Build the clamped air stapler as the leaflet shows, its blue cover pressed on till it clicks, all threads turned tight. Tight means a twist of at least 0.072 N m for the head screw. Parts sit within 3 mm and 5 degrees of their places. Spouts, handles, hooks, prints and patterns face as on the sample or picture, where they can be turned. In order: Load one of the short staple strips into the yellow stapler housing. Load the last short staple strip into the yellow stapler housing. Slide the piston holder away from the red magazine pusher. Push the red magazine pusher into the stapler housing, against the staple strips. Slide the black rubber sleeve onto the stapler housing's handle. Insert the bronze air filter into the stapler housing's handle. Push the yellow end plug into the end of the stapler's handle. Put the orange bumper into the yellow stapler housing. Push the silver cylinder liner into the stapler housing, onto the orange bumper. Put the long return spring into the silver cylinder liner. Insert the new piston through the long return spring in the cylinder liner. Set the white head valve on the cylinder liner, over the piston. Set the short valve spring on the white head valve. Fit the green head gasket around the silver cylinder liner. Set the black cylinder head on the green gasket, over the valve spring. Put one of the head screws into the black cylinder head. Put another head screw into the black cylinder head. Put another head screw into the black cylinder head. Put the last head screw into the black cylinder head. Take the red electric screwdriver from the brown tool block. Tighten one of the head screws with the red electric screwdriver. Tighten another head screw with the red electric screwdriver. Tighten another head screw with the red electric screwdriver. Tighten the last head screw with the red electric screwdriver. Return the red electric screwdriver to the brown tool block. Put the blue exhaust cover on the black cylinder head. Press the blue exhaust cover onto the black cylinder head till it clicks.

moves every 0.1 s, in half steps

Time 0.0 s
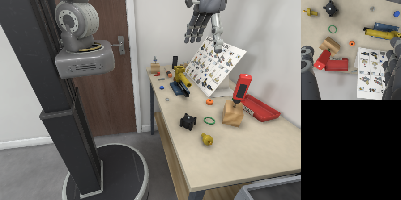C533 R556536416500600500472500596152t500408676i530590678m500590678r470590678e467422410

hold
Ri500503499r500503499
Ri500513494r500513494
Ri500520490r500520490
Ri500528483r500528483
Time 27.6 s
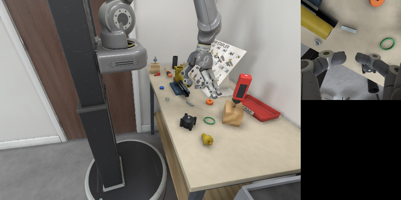C533 R553589420489599496565504424017t500479658i530619662m500519660r470625657e519434447

R503500490501538502500
R503500492501536502500
R504502494501536502500
R504502494499536503500
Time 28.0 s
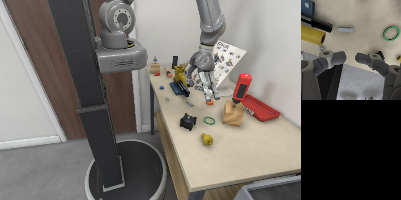C533 R554589419487599499544505410017t500479658i530619662m500519660r470625657e521436447

R502504495499536503500
R503504497499536503500
R505506496499536503500
R506508498497536503500
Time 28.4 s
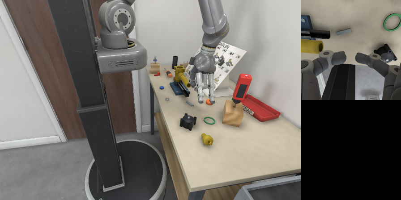C533 R555590418485599503514505401017t500479658i530619662m500519660r470625657e524438449

R504508499498538505500
R504508499498536505500
R504510499497536503500
R503512501497536503500
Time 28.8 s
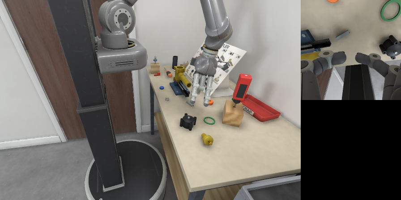C533 R555592417483598505489503401017t500479658i530619662m500519660r470625657e527442452

R503512503498536505500e516522519
R503512503498536505500e516524519
R505512502498536505500
R503512503496536506500
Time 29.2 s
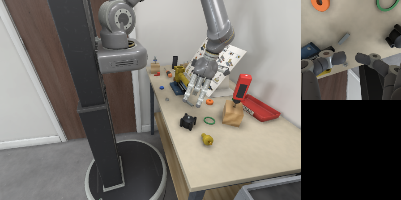C533 R556595418481598509458500409017t500479658i530619662m500519660r470625657e531447456

R503512503496536506500
R504514505496536506500
R504514505496534506500
R502514506496534506500
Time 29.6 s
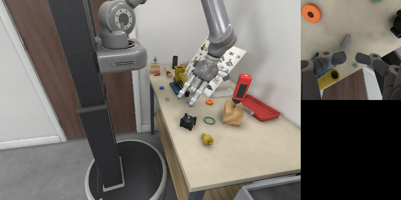C533 R557598419479597511435494424017t500479658i530619662m500519660r470625657e534453459

R502514506496536506500
R501512504496532506500
R503510503496528506500
R501508502498520505500
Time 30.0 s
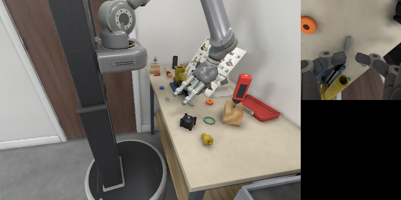C533 R558601420477596513419488443017t500479658i530619662m500519660r470625657e537458462

R501506502499512503500
R500502500498506501500
R500500500
hold
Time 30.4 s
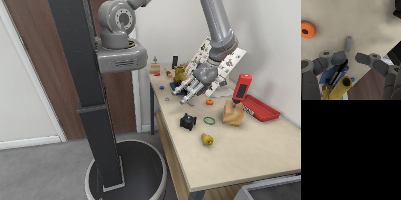C533 R558601421477596513415487449017t500479658i530619662m500519660r470625657e538459463

hold
R498518501
R496536501
R496548501501498502500
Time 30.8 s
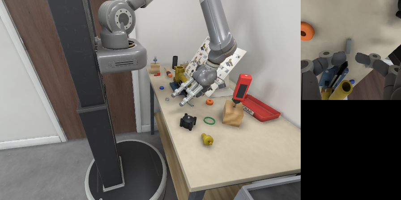C533 R557605421476596513416487448017t500479658i530619662m500519660r470625657e540462463

R494550500
R494542500
R496530501
R497524503
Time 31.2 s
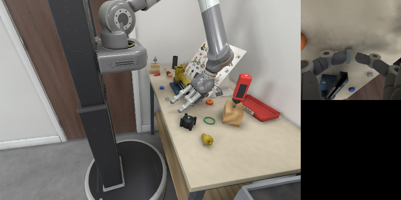C533 R556615421475596514416486448017t500479658i530619662m500519660r470625657e544469463

R498520501
R498512501
hold
R500500500
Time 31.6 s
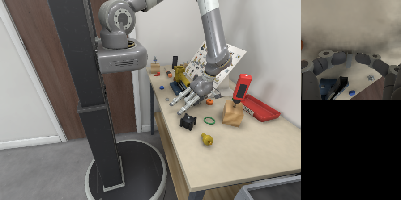C533 R556618421476596514416486447017t500479658i530619662m500519660r470625657e546471463

hold
Rt500505500m500495500
Rt500506500
Rm500494500
Rt500504500m500494500
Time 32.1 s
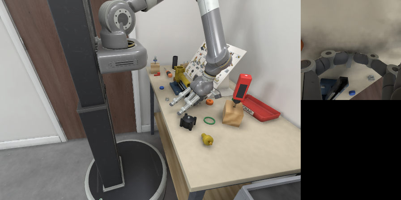C533 R556618421476596514416486448008t500483658i530619662m500514661r470625657e546471463

Rt500504500m500494500
Rt500499499m500499499
Rt500500498i500504497m500497497r500497503
Ri500501499r500494505
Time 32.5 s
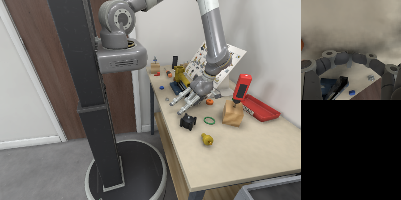C533 R556618421476596514416486448005t500484658i530619662m500512660r470624657e546471463

Rt500502499i500499500m500497499r500494505
Ri500497502r500495504
Ri500494504r500495504
Ri500493505r500494504
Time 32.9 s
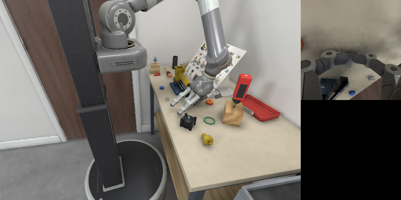C533 R556618421476596514416486448004t500484658i530617663m500511660r470617663e546471463

hold
R500498500t500503499m500496498r500497502
R500490500t500505498i500495503m500493497r500495503
R500480500t500506497i500492505m500491495r500492505
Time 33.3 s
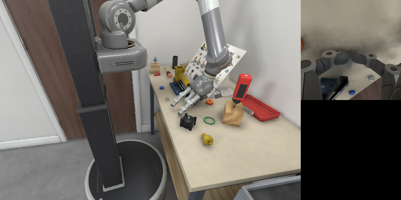C533 R556617421476596514416486448004t500484658i530611667m500512660r470612667e545470463

R498470501i500492505r500492505
R498462501500502500500i500492505r500492505
R498460501497510497500i500492504r500492505
R494462502491520495500i500493504r500492504
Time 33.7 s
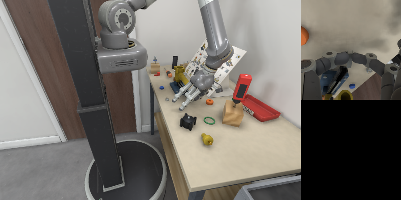C533 R556610421477596514415487449004t500484658i530602673m500511660r470603672e541464464

R493468503489526494500
R491474506489528494500i500496502
R491480506491528493500r500498501
R493486505490528491500
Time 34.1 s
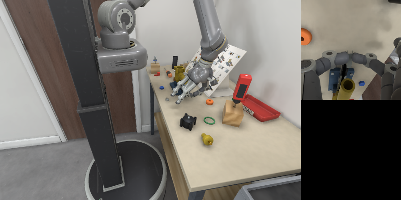C533 R554603422485598510405489470004t500484658i530595676m500511660r470596676e533458469

R494502507493522492500
R495518509494516496500
R496526506
R497526503
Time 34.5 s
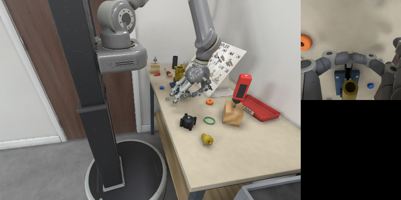C533 R553606424490599507402491483004t500484658i530595676m500511660r470595676e531460473

R499516503
R500506500
hold
hold
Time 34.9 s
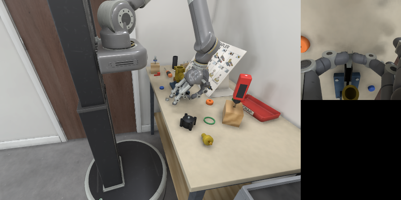C533 R553608424490599507402491483004t500484658i530595676m500511660r470595676e532461474

R501498502502500499500
R500496506
R498498512502500499500
R497500519
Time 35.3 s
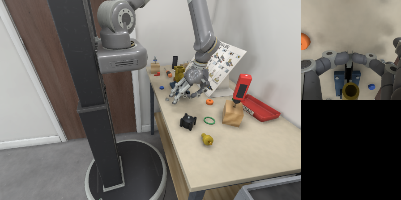C533 R553607425490599508402492483004t500484658i530595676m500511660r470595676e532461473

R496500523
R497500525
R495502526
R495502526
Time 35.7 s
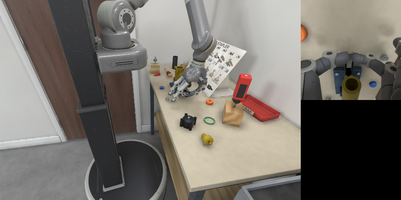C533 R552608431490599508402492483004t500484658i530595676m500511660r470595676e529460476

R495500526
R497500525
R496500523503500501500
R497500520
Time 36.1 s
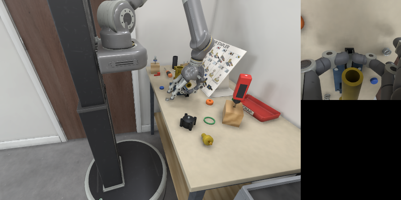C533 R551608437490599509402491483004t500484658i530595676m500511660r470595676e526460479

R498500512500500500500
R500500504
hold
hold
Rt500503499m500495498
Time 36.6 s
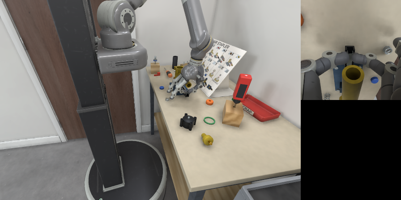C533 R551608438490599508402491483004t500484658i530595676m500511660r470595676e525460480

Rt500499500m500499500
Rt500498500m500502500
Rt500497500m500503500
Rt500496500i500507497m500506500r500507497
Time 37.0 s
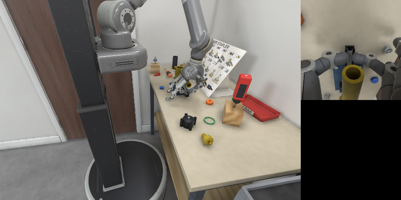C533 R551608438490599509402492483007t500483658i530595676m500513660r470595676e525460480

Rt500498500i500517491r500517491
Ri500520488r500518489
Ri500519486r500515490
Ri500513490r500512491
